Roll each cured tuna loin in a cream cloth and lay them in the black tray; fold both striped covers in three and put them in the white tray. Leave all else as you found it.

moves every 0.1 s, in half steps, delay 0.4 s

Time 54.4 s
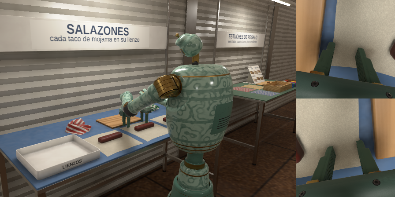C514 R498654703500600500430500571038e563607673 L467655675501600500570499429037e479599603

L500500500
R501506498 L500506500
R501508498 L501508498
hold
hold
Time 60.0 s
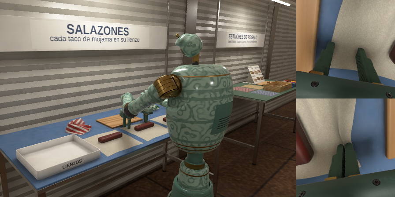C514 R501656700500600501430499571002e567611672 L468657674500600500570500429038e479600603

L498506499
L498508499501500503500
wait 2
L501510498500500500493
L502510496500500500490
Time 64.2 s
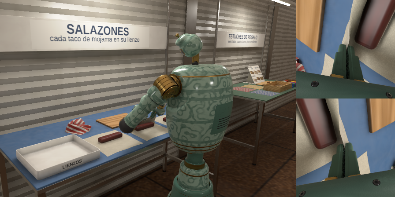C514 R512640689458580543444440557002e597631656 L481642661458580543557560443002e475614573

R510510489515500514500 L512510490517500515500
R510512489515500514500 L511510492515500514500
R509512491513498514500 L509510491513500514500
R505506494509498509500 L505506494
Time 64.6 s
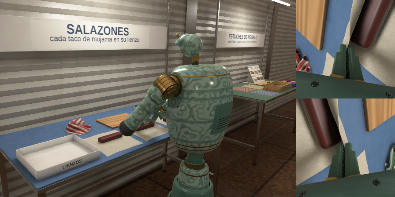C514 R514642687450569552452428549002e606634648 L484643658449569551549572451002e476616568

R502502496503500504500 L501502498503500504500
L500500500
hold
hold
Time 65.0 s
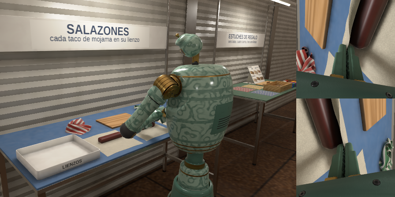C514 R516644685443558558459419541002e616634643 L486646656443558558541581459002e478618564

hold
R500496500500500500510 L500496500500500500510
R499492502500500500522 L497492501500500500522
R498490504 L497492501
R498492504500500500513 L498494504500500500513
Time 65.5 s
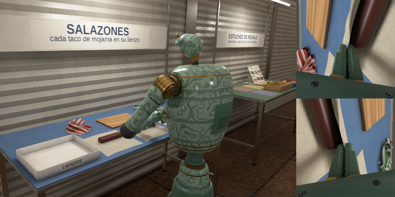C514 R516645685443557558460418541002e617634642 L486646656442557558540582459002e478618563

R499490502 L498490504500500500500
R499494502 L499494502
hold
hold
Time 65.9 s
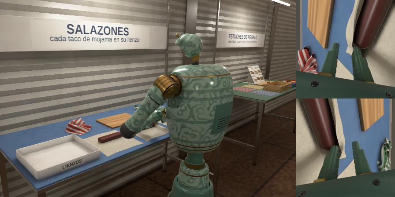C514 R516643685443557559460418541024e616634643 L486645656442557558540582459024e478618563

hold
R514498485489500490500e495500502 L514498487489500490500
R527498469480500478500e486500497 L525498473480500478500
R534498461475500474500e477500493 L531498466477500475500
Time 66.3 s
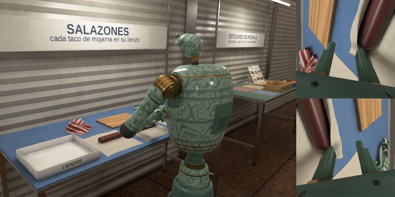C514 R515641686443557559460418541037e615634643 L485643657442557558540582459036e477618564

R530500464476500476500e478500495 L530500468478500477500
R518500478485500486500e488500519 L519500481484500487500
R506500492e499498542 L507500495
R505500498497500496500e501498550 L504500497497500496500
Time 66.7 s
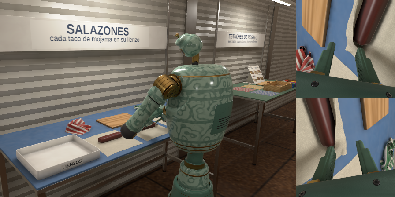C514 R518641683447565554454424547037e614634643 L488643654447566554546575453036e479619563

R514502487489500490500e492496537 L512502486490500488500
R525502473481500481500e480496521 L523502473481500481500
R530502468474502476500e473494522 L529502470476498476500
R530504468475500474500 L531504471476498476500
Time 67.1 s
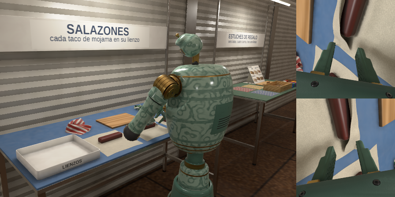C514 R522641678455576546446435554037e611634646 L492643650455576546553564445036e482621564

R530508468476500476500 L529508470476500476500
R530512468478500477500 L529512470477500479500
R528516467479500480500e492484563 L530518468479500480500e529514504
R527522469479500480500e496468599 L529524470481500481500e498500499
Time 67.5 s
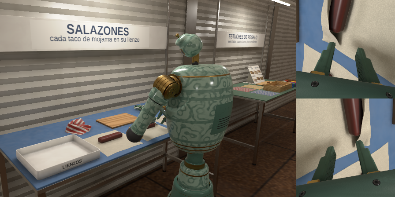C514 R527642673464586536440449561037e608633653 L496643645465586536561550439036e488624564

R528528472478500477500e498466591 L526528471479500480500e473488500
R528530476478502477500e498476553 L523528473479500480500e459480501
R523526478478502477500e494488524 L519526476479500480500e452476507
R515522483479500480500e493494510 L514524482481500481500e457476509
